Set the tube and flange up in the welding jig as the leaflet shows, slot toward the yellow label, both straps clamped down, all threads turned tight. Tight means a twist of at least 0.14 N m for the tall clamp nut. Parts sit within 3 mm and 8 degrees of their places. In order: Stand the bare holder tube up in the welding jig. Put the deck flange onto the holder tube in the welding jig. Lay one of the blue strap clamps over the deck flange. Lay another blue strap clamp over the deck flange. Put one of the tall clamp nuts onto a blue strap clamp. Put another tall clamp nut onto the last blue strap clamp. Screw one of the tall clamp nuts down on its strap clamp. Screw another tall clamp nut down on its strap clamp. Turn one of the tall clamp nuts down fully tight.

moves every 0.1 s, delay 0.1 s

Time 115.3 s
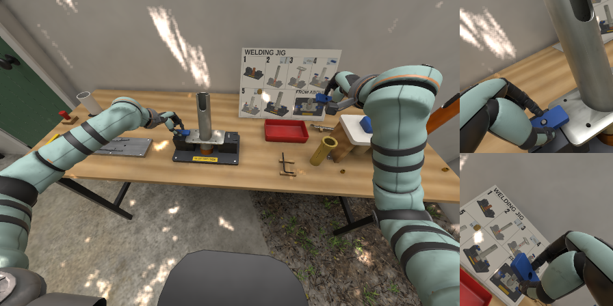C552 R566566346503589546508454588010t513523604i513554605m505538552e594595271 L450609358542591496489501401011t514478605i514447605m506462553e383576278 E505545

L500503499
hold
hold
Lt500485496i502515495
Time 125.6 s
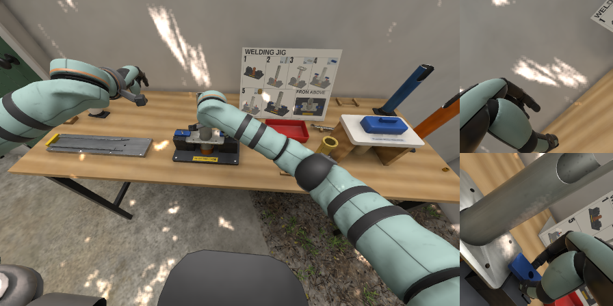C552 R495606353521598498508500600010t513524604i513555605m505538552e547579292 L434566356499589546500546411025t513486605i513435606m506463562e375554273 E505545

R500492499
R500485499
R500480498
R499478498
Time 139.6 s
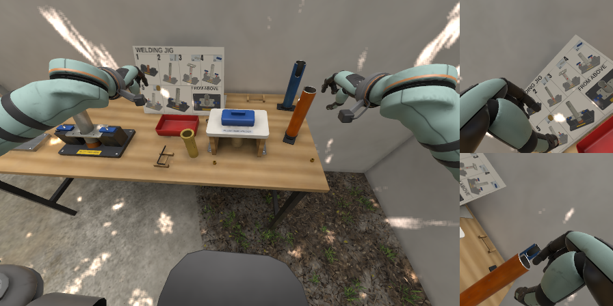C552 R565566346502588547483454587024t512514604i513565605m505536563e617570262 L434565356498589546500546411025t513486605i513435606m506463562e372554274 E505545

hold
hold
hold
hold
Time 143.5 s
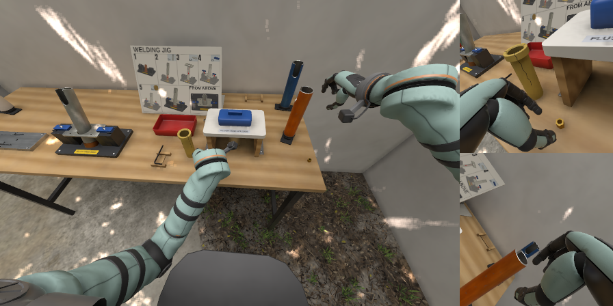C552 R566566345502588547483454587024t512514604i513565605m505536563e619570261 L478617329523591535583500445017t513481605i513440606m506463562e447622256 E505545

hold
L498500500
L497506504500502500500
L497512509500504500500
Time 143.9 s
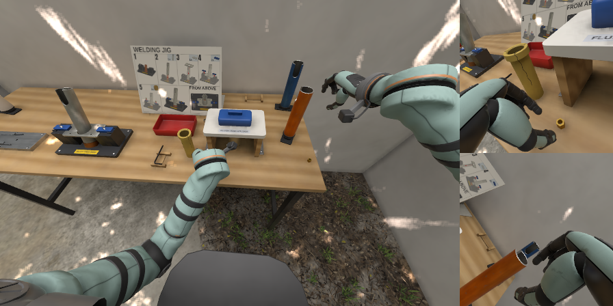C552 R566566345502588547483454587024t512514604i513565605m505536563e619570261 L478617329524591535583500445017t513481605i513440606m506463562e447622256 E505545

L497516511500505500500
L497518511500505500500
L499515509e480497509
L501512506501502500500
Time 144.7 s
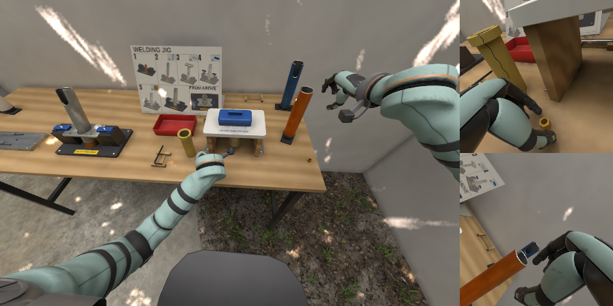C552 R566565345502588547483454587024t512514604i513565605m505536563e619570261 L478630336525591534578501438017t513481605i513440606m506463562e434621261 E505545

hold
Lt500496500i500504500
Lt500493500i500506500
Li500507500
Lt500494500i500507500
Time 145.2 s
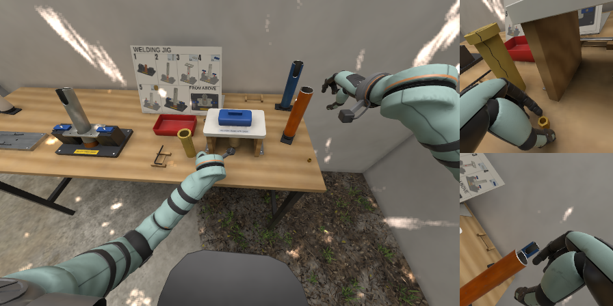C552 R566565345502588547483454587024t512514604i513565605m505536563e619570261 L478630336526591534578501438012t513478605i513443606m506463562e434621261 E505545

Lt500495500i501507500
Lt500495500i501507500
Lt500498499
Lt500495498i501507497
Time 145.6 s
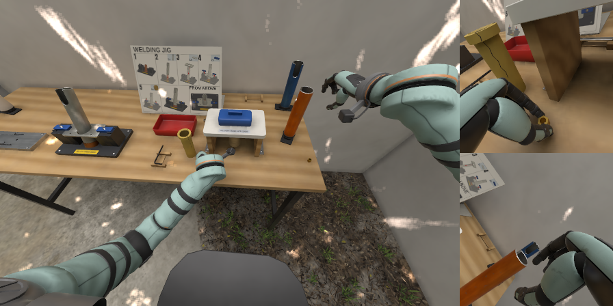C552 R566565345502588547483454587024t512514604i513565605m505536563e619570261 L478630336526591534578501438004t513473605i513450606m506463562e434621261 E505545

Lt501490496i502511495m500500497
Lt501486495i502512494
R499500498t500502500i500498500 L499497499
R501508496499500500500t500504500i500495500 L498490498i501512496m500500497
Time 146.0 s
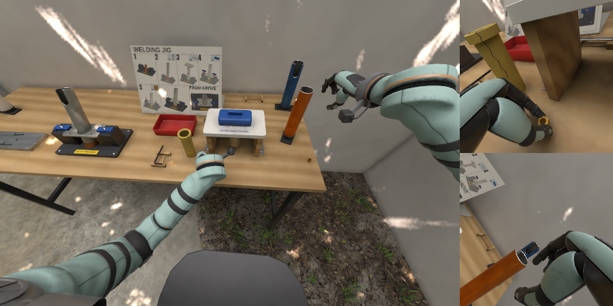C552 R566566345502588547483454587024t512514604i513565605m505536563e619570261 L478630336526591533578501438002t513472604i514452605m506463560e434621261 E505545

R504519493498500500500t500504500 L496482496499501500500t502488496
R506531490497500499500t500501500i500499500 L492477493500503502500m500500497
R508540488496500499500t501506499i501494499m500500499 L488474491501506504500e494500501
R509546487494500499500t501500500i500499500m500501500 L480471487502512508500m500500497e482498502
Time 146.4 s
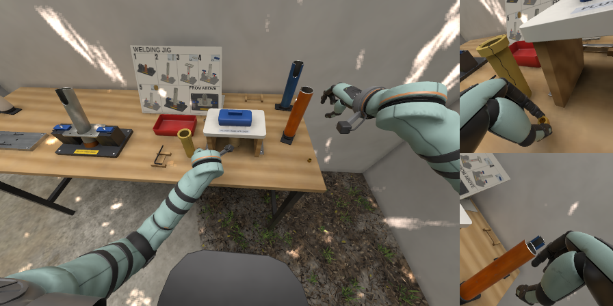C552 R568575343503590544483457589019t513517604i513561605m505536563e621574256 L476624334526591533577501436002t513472604i513451606m506463557e436621260 E505545

R509550486493500499500t501506499i501493499m500500499 L471466483503517513500e472497500
R509551485493500499500t500500501i500501501m500500501 L466462482504520515500e467494501
R509549486492500499500t500504500i500497500m500500499 L465461483504521516500m500500498e462490504
R508543488492500500500t499498501i499503501m500500501 L463462493504522516500e453482511
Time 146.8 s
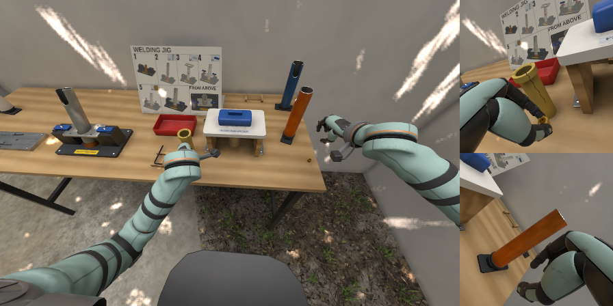C552 R572597337504594535482466592013t513521604i514557605m505536562e622581245 L465609328518593532558516420002t513472604i513451606m506463555e425620260 E505545

R507536490493500500500i499502500 L463463506504523516500e442471516
R505526493495500500500 L468466519505524515500e437459516
R503516495497500500500t500499500 L475468530506524514500e443453513
R501507496 L488469538507524512500e462458516
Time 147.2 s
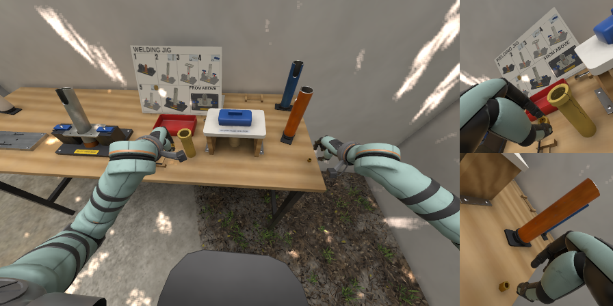C552 R576614333503597526482475595016t513519605i513559605m505536563e622585240 L450594330506594534521532408002t513472604i513451606m506463553e401607266 E505545

R500500498 L501472542508524510500
L509476540507521508500
L511480535507517506500
L508486525505512504500
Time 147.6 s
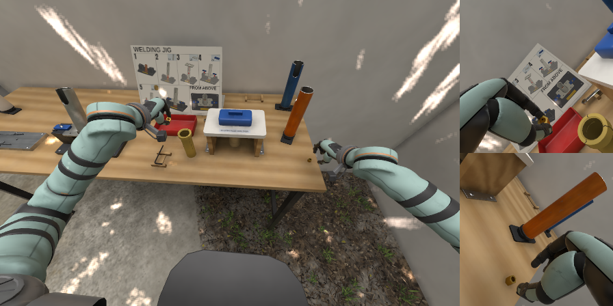C552 R576616332504597524482477596016t513519605i513560605m505536563e622586239 L449581350504591542479542412002t513472604i513451606m506463553e391590276 E505545

L505490515503508503500
L503494507502504501500
hold
hold
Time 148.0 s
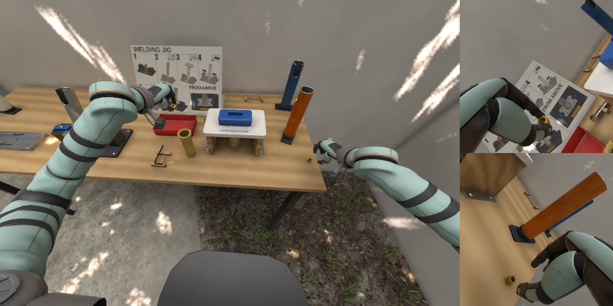C552 R576616332504597524482477596016t513519605i513560605m505536563e622586239 L451578356505589545469545416002t513472604i513451606m506463553e391588279 E505545

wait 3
L500499499
hold
L500499499
hold
hold
R500504504495503501500
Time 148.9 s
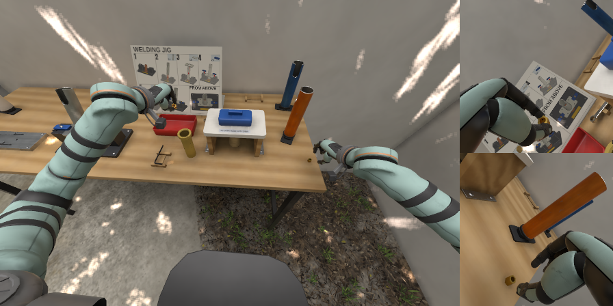C552 R576616332504597524482477596016t513519605i513560605m505536563e622586239 L452578356505589546469545416002t513472604i513451606m506463553e391588279 E505545

R500509509490506502500
R501513512488508502500
R501516513487509502500
R500516510489507502500
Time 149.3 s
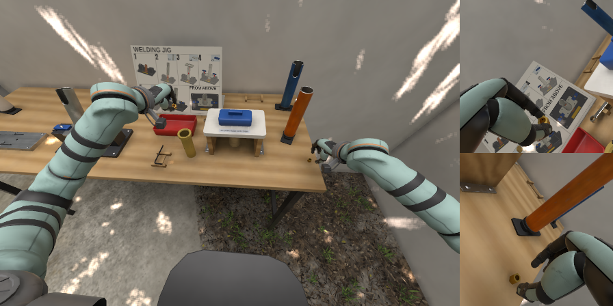C552 R577622336502600509492491599016t513519605i513560605m505536563e618587248 L452578356505589545469545416002t513472604i513451606m506463553e391588279 E505545

R500515505493504502500
R501513501497502501500
R500511500
R500507499
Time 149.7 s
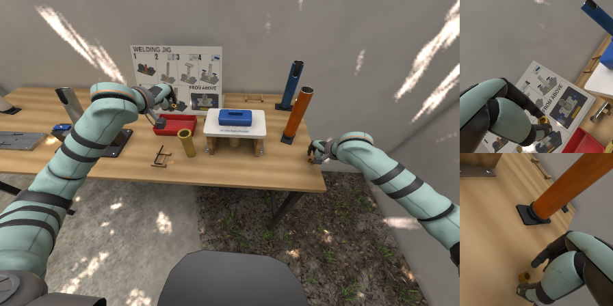C552 R577629338500600500498500600016t513519605i513560605m505536563e616589251 L452578356505589546469545416002t513472604i513451606m506463553e391588278 E505545

hold
hold
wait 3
R500498500
hold
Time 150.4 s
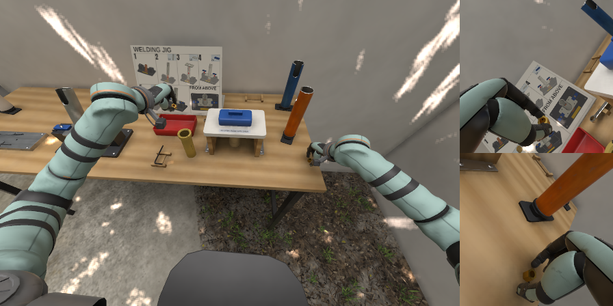C552 R577630338500600500498500600016t513519605i513560605m505536563e616590251 L452578356505589546469545416002t513472604i513451606m506463553e391588279 E505545

hold
hold
Rt500506500i500495500
Lt500489497i502513495m500499499
Rt500506500i500495500
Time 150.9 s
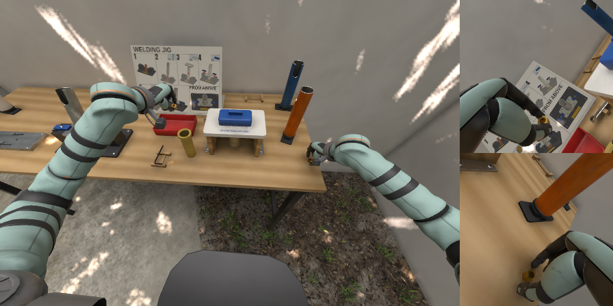C552 R577630338500600500498500600013t513521605i513558605m505536563e616590251 L452578356505589546469545416002t513472604i513451606m506463553e391588279 E505545

Rt500505500i501495500
Rt500505500i501495500
Rt500505500i501495500
Rt500505500i500495500
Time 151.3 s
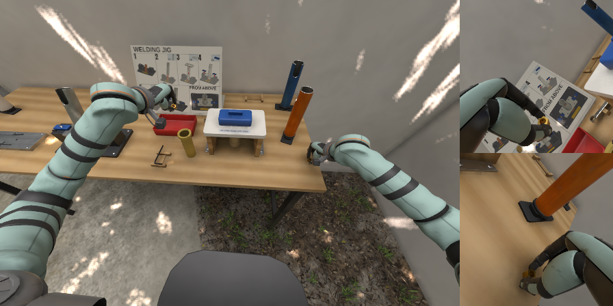C552 R577630338500600500498500600004t513528605i513552606m505536563e616590251 L452578356505589546469545416003t512472604i513452605m506462552e391588279 E505545

Rt500503499i500497499
Rt500507497i500493497m500500498 Lt502487496
Rt501511496i502489496m500500497
R500494499t501513496i502488496 L500494498
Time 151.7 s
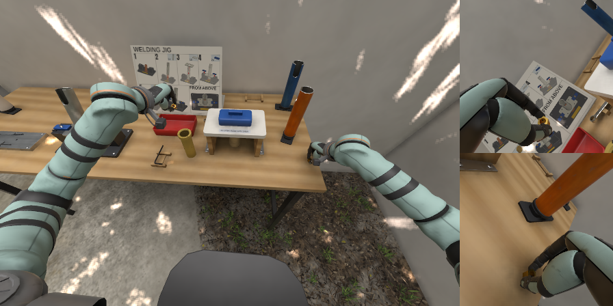C552 R577630338500600500498500600002t513529605i513550605m505536562e616590251 L452578356505589545469545416003t512472604i513452605m506462552e391588279 E505545

R500485498t501512496m500500497 L500486498501501500500
R497478499502499499500m500500497 L500479498
R493474500504496499500 L500474498
R488470501508491498500m500500497 L500476498
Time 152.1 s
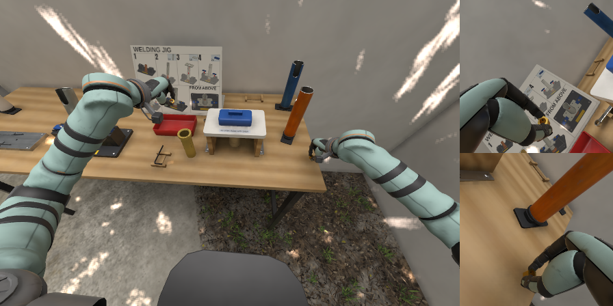C552 R576623338501600502497498600001t513530604i513550605m505537558e617588251 L452572356506589546468545417003t513472604i513452605m506462552e391585280 E505545

R482467502512486496500 L500481498
R476462502514482495500 L500488498
R472458503516479495500m500500498
R471455504516478495500
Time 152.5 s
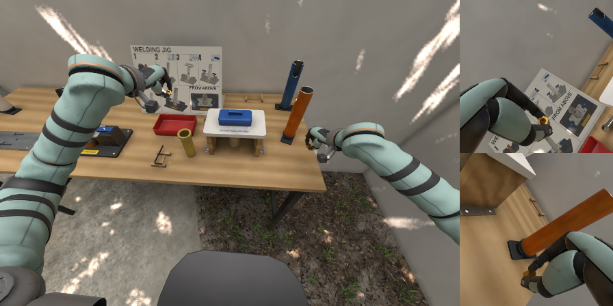C552 R567608340505598521473481594001t513530604i513550605m506537556e618584252 L452565356505589546468545417003t513472604i513452605m506462552e391580284 E505545

R470453505514477495500
R470452505511477495500m500501498 L500498499
R471452505508478495500
R473455505505479496500
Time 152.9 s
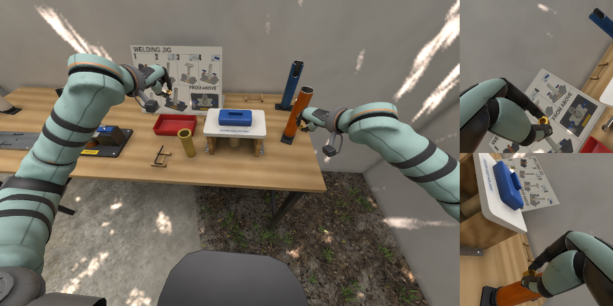C552 R554588343502591541441468574002t513530604i513550605m506537554e619577258 L452565356506589546468545417003t513472604i513452605m506462552e391580284 E505545

R476461505504482496500e491482523
R481469503503486497500
R487479501502490498500
R493487501501494499500
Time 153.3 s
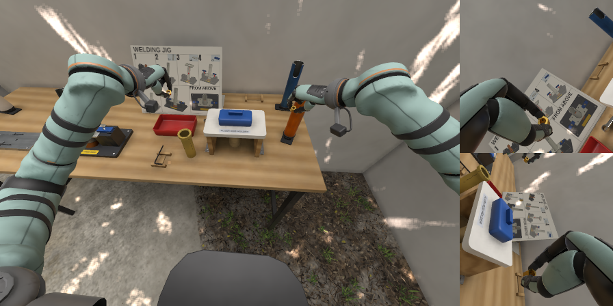C552 R544572346496589546422469554002t513530604i513550605m506538553e615567269 L452565356506589546468545417003t513472604i513452605m506462552e391580284 E505545

hold
R500498499500500501500
hold
hold
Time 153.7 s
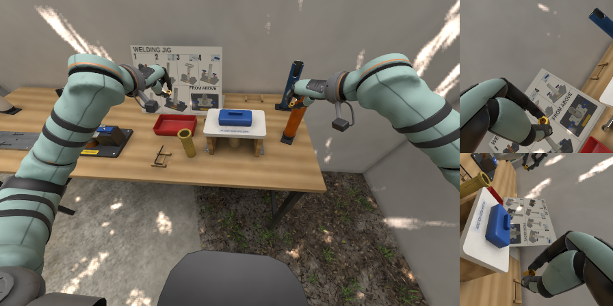C552 R543571346495589546421468553002t513530604i513550605m506538553e615567270 L452565356506589546468545417003t513472604i513452605m506462552e391580284 E505545

B500502500
B500507500
B500514500
L496499499500500500500 B500522500
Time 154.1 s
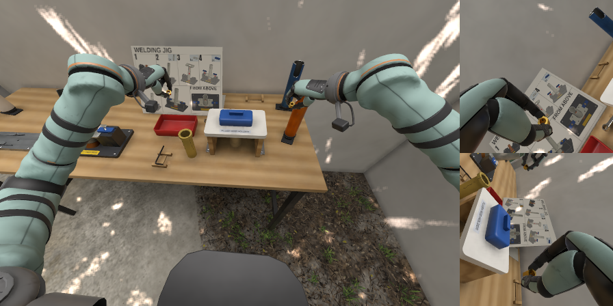C552 R543571346495589546421468553002t513530604i513550605m506538553e613567270 L451565356505589546468545417003t513472604i513452605m506462552e389580284 E505545

B500530501
B500538501
B500544501
B500550500
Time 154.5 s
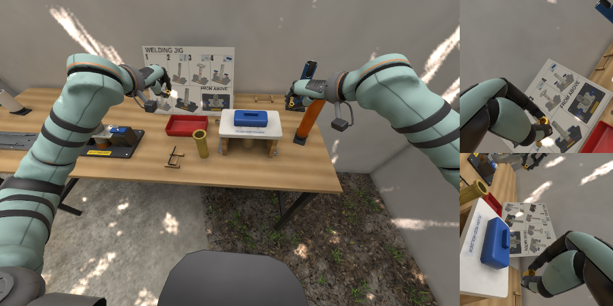C552 R543571346495589546421468553002t513530604i513550605m506538553e616567270 L451565356505589546468545417003t513472604i513452605m506462552e392580283 E505545

B501555500
B501559501
B500563502
L499499499 B500566501
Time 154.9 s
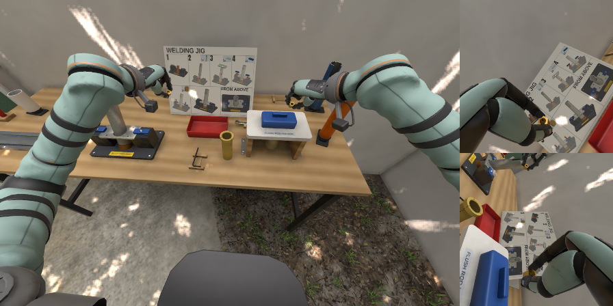C552 R543571346495589546421468553002t513530604i513550605m506538553e618567269 L451565356505589546468545417003t513472604i513452605m506462552e394580283 E505545

B500568501
Lt503487496i502512496 B500569501
B500570501
B500569501
